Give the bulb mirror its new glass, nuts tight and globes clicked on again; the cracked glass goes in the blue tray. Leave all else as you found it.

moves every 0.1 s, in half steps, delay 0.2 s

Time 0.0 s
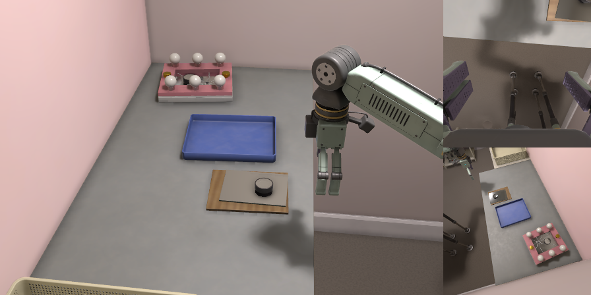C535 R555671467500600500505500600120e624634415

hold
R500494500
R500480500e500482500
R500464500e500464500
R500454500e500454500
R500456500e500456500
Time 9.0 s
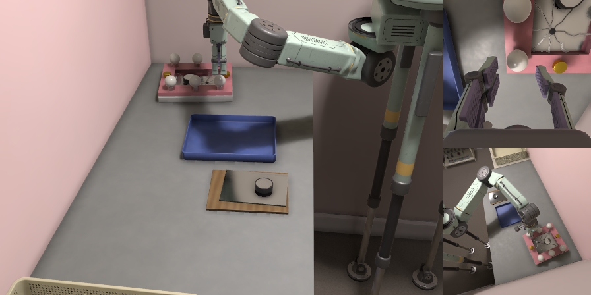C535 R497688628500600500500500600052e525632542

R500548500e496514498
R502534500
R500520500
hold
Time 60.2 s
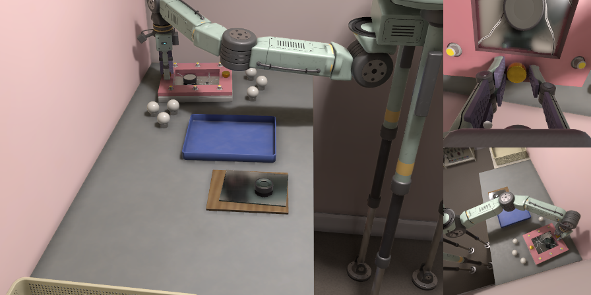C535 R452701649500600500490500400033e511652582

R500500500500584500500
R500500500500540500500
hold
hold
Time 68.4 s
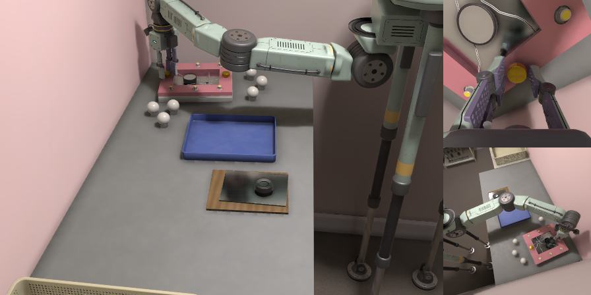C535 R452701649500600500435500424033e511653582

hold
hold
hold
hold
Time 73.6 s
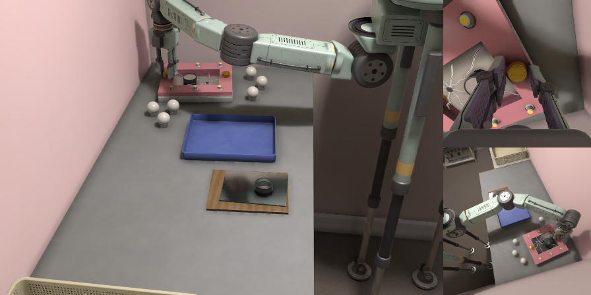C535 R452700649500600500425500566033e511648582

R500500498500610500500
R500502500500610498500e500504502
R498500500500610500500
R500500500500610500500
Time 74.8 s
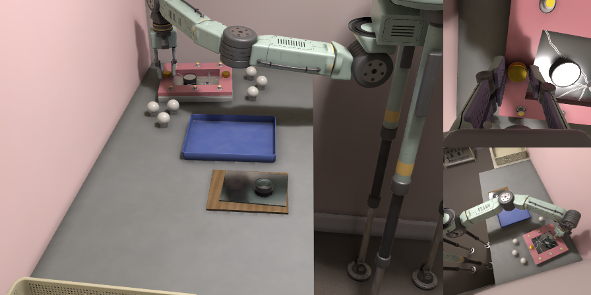C535 R452700649500600500600500496033e511651582

R500498500500610502500
R500502500500610500500e498504502
R500502500498610500500
R500500500500610500500e498498504
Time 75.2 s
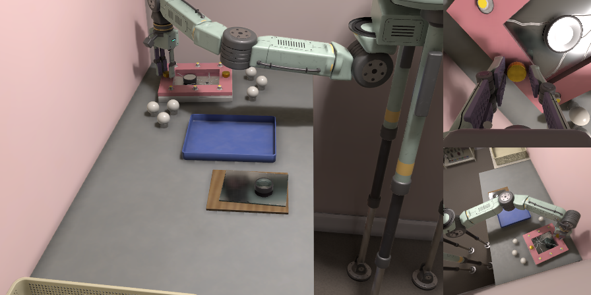C535 R452700649500600500565500424033e511651582

R500500500500610500500
R498500500500608500500
R500500500500610500500e500502498
R500500500500602500500
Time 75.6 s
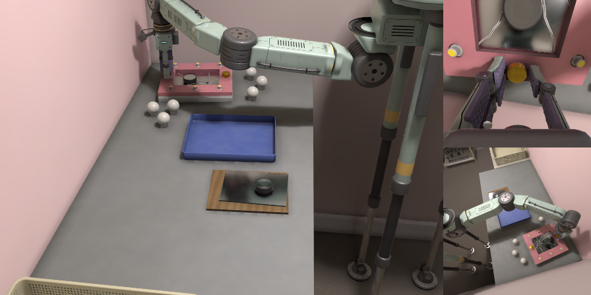C535 R452701649500600500488500401033e511652582

R500500500500564500500
R500500500500524500500
R500500500
R500500500500500500481
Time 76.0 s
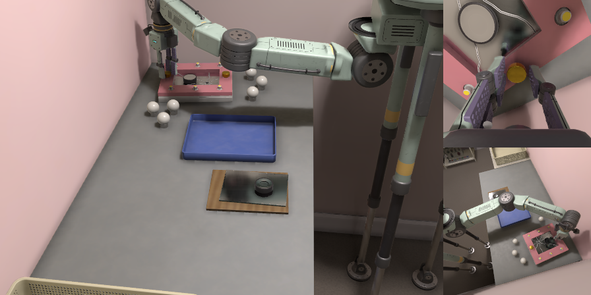C535 R452701649500600500435500424033e511652582

hold
hold
hold
hold
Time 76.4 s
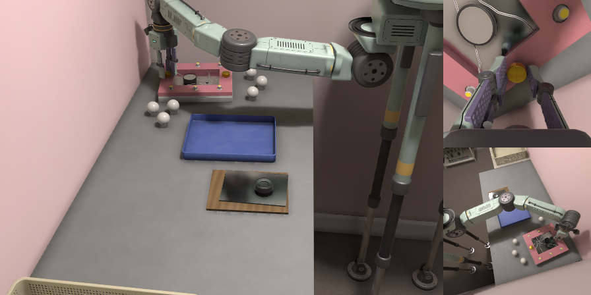C535 R452701649500600500434500425026e511652582

hold
hold
hold
R500500500500492500500
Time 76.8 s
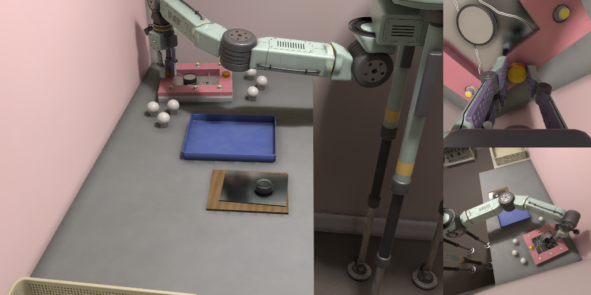C535 R452701649500600500434500424025e511652582

R500500500500454500500e500492502
R500500500500412500500
R500498500500396500500
R500498500500394500500e500494502
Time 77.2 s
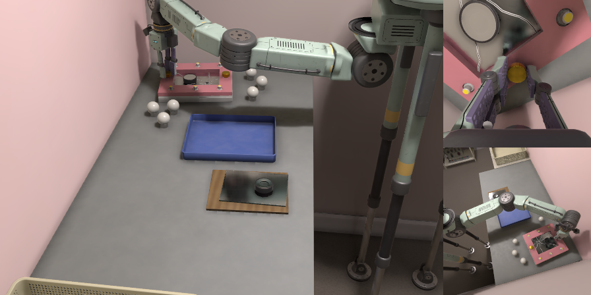C535 R452701649500600500455500411025e511652582

R500498500500388500500
R500498500500390500500
R500496500500392500500e500496502
R500496500500390500500
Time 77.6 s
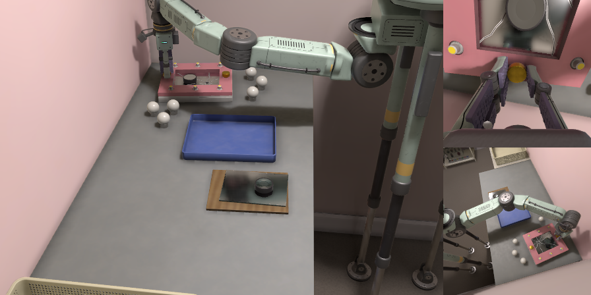C535 R452701649500600500533500406025e511652582

R500496500500390500500e502490500
R500496500500390500500
R500496500500390500500
R500494498500392500500
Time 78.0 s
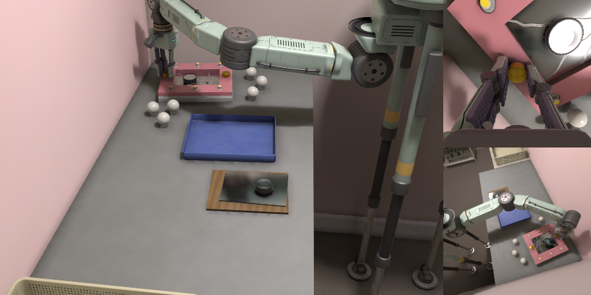C535 R452701649500600500587500451025e511651582

R500494498500390500500e500492500
R500494498500398500500
R500494500500436500500
R500494498500476500500
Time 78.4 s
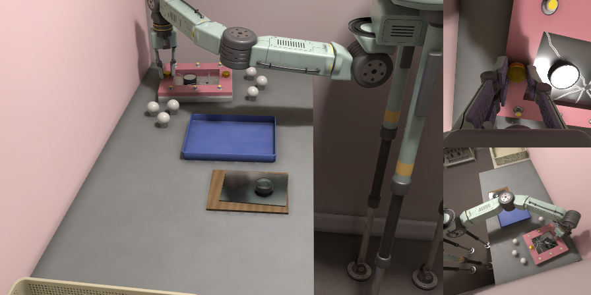C535 R452701649500600500595500530025e511650582

hold
hold
R500492498
R500488498
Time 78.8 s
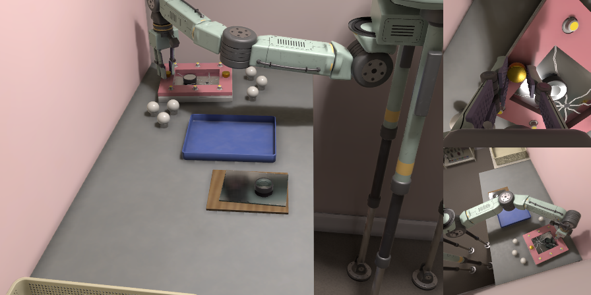C535 R452701649501600500583500556025e511650582

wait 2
R500488498500456500500
R500488498500410500500e502486502
R500488498500392500500
R500488498500392500500
R500488498500390500500e500494502
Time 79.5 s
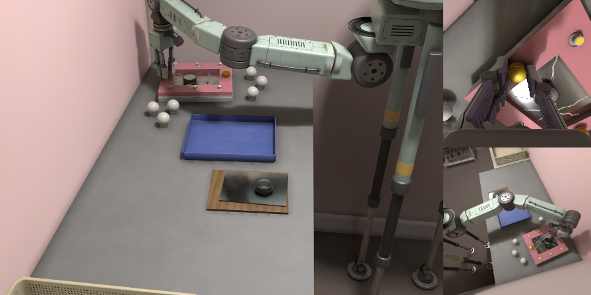C535 R452700649500600500552500585025e511649582

R500490498500390500500e502486500
R500490498500390500500
R500490498500392500500
R500490500500390500500e502494500
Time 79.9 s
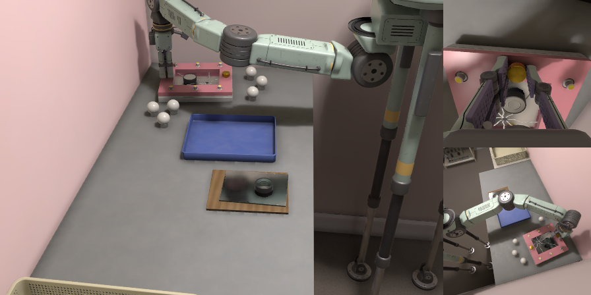C535 R452700649501600500482500598025e511649582

R500490500500392500500e502488502
R500488500500390502500e502488500
R500488500500388502500e502490498
R502494498500390500500e500492500
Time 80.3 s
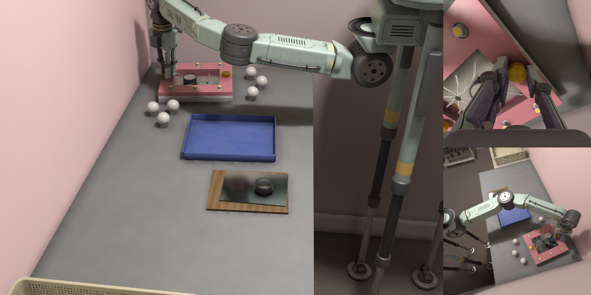C535 R452700649501600500417500555025e512648582

R502502500500398498500
R500502500500438500500
hold
R500500500500496500500
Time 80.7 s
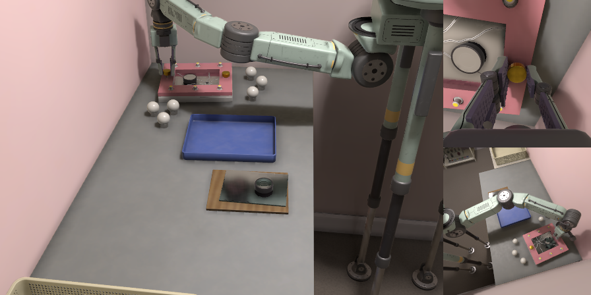C535 R452699649500600500403500477025e512646582

hold
hold
R500484496500502500500
R499470486500508500500
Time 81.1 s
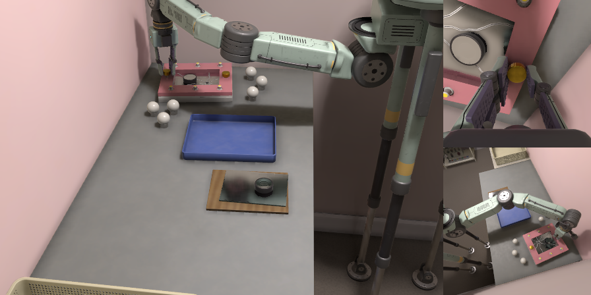C535 R452699649500600500405500467025e512647582

R497466458500528500500e505480466
R496474431500552500500e507482442
R495482411500568498500e510490427
R494486403500576498500
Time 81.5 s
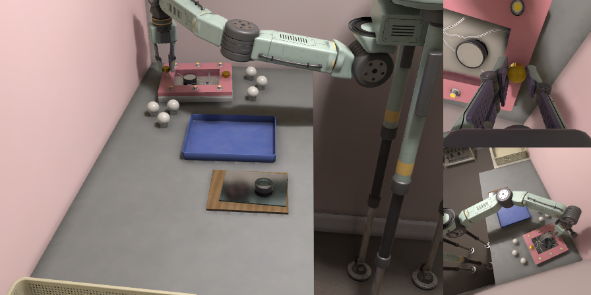C535 R451693643499600500402499482025e513643575

R492490395498580500500
R494494395498580500500
R494496399500580498500e520502431
R492500397500580498500e521500436
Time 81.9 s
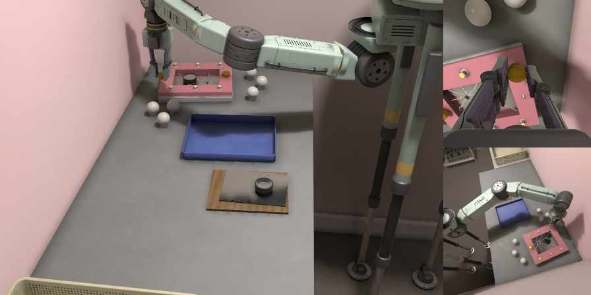C535 R450691622500600500408500538025e515644558

R492504395498580500500
R494508397498580500500
R494516401500580500500
R494522401500580500500e524516446
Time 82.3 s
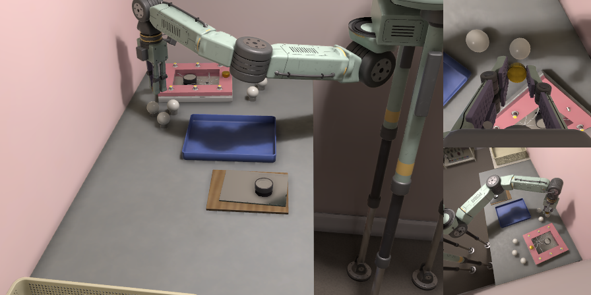C535 R449691599500600500446500584025e520645544

R494532401498582500500e526514450
R495544411498580500500e524522456
R495556435500570500500e519532465
R495560457500556500500
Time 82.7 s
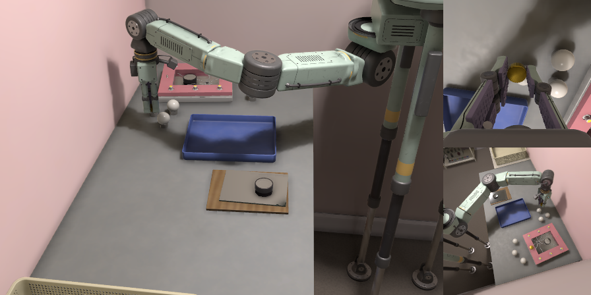C535 R447697578500600500503500600025e526650533

R500552480498534500500
R500538494
R500520500
R500512500500500500515
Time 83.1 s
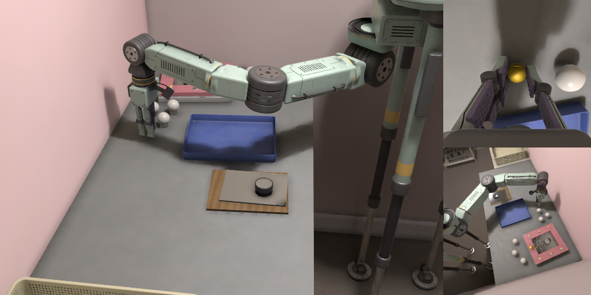C535 R447708570501600500535500593025e527655530

hold
hold
hold
hold
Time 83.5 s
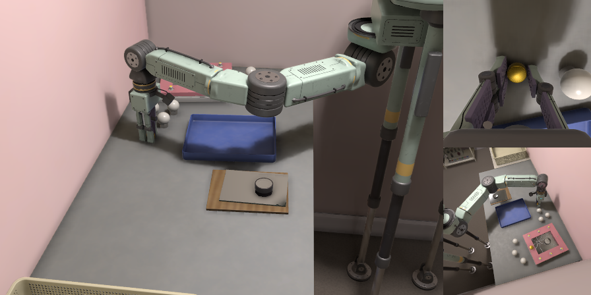C535 R447711570500600500536500593036e527657529

hold
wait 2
R500482500
R502462502500504500500
R505444508500522500500e504466502
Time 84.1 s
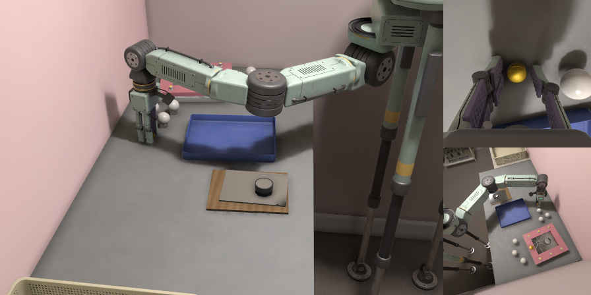C535 R447711570500600500536500593040e527657529

R511436517500544500500
R523438534500568500500
R534444551500584500500
R541456562500588500500e500482504
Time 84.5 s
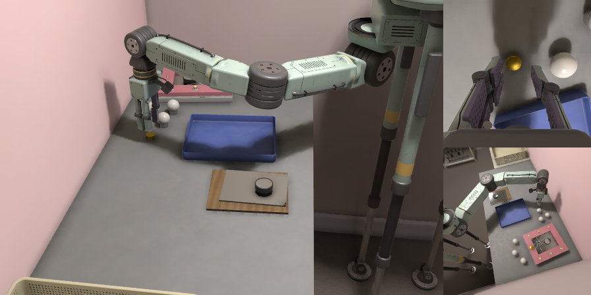C535 R448700572500600500551500586040e527651530

R547466570500590498500e497484508
R548476572500588498500e495492510
R550484574500590498500e495490512
R550488572500590500500e499472512
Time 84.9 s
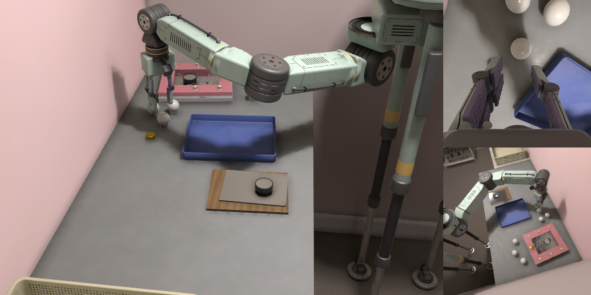C535 R458689586500600500596500529040e527647532

R552492574500590500500e497478514
R550496572500588498500e491496517
R552500576500592498500e484508523
R550502574500590498500e482510527
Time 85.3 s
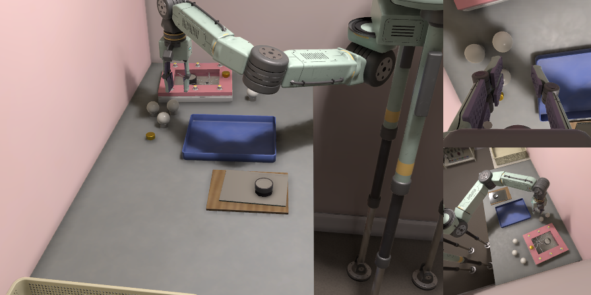C535 R469687602499600499593501462040e526643535

R552502576500590498500e479512532
R550506574500590500500e483500533
R550508572502590500500e487484533
R552508574500592498500e485488539
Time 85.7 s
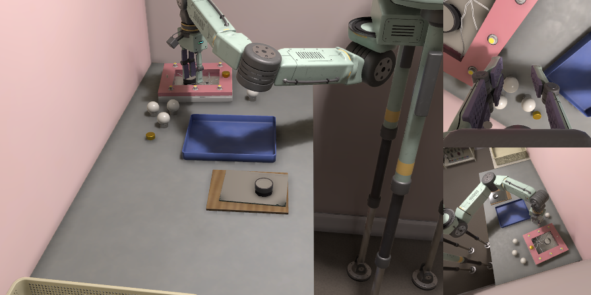C535 R480687619500600499548500413040e522644542

R550512574500590498500e478508546
R550516574500590500500e478518544
R547516570502588500500e480516545
R543516562502590500500e483518543
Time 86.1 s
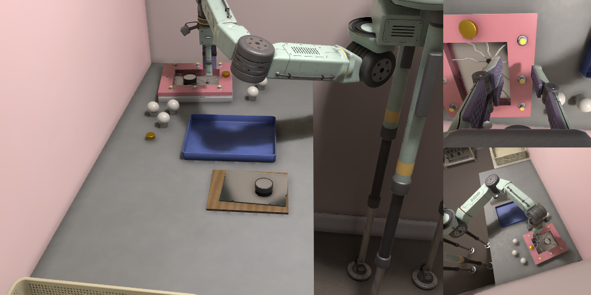C535 R491690635500600499482499402040e517644551

R536518553500588500500e485520539
R527518538500574500500
R516516523500556500500
R509508511500532498500
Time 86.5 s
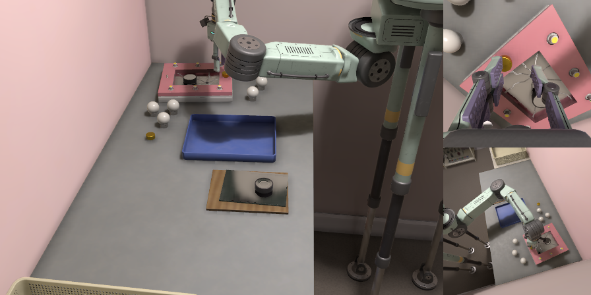C535 R500693648499600500426499433040e514648560

R504504504
hold
R498500500
R498502500502504500500
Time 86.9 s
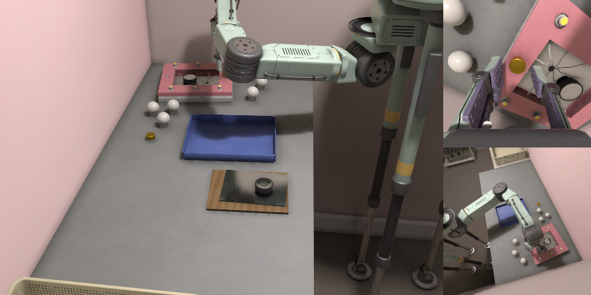C535 R502695650500600500414500449040e513650562

R498518498502522500500
R500534498500538502500e498520496
R500532500500530502500e498516500
R500520500500512500474e500506498
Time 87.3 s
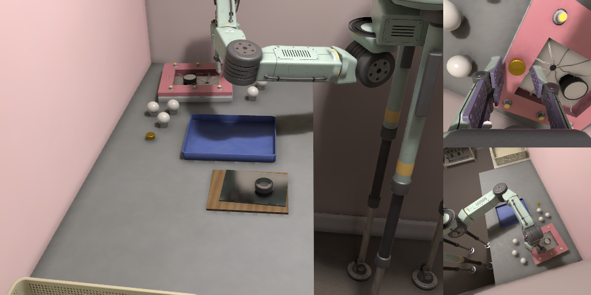C535 R502699649500600500407500463040e513653561

Re500504500
hold
hold
hold
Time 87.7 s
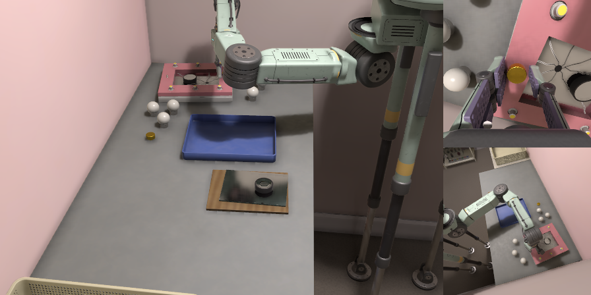C535 R502702649500600500405500468029e513654561

hold
hold
hold
R500502500
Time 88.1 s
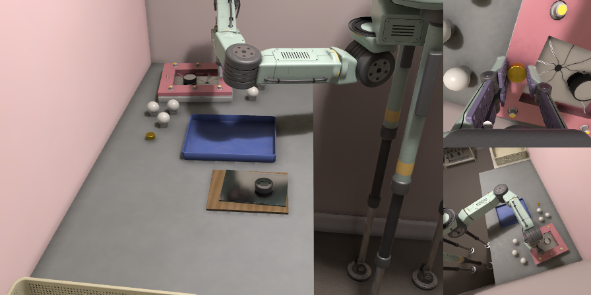C535 R502701650500600500405500468025e513654561

R500508500
R500512500500492500500
R500514500500454500500e500500500
R500514500500420500500e502492496
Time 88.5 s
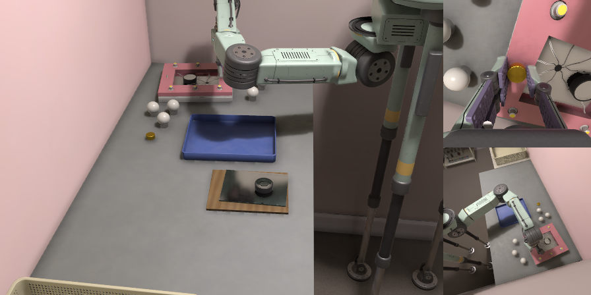C535 R502701650500600500405500467025e513654561

R500514500500440500500
R500514500500476500500
hold
hold
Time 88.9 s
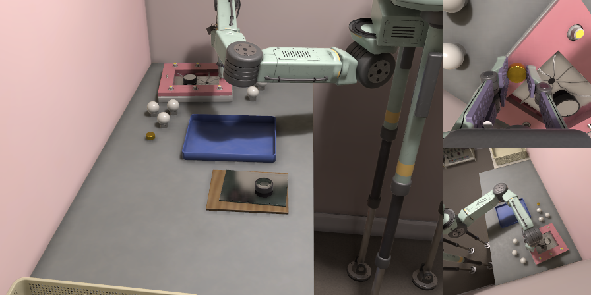C535 R502701650499600501426500433025e513653560

R500508500500454500500
R500502500500408500500e500490502
R500500500500392500500
R500500500500390500500e502484500
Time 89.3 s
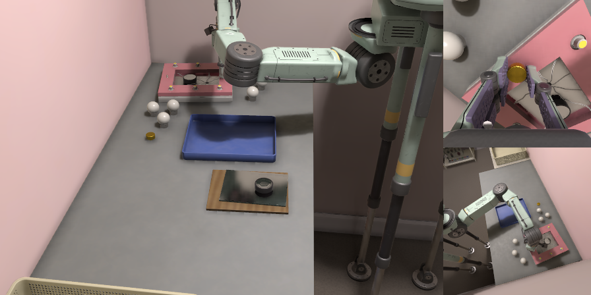C535 R502701650499600500452500412025e514652560

R498500500500390498500e504478498
R498500500500390498500
R498500500500388500500e502484502
R498500500500390500500
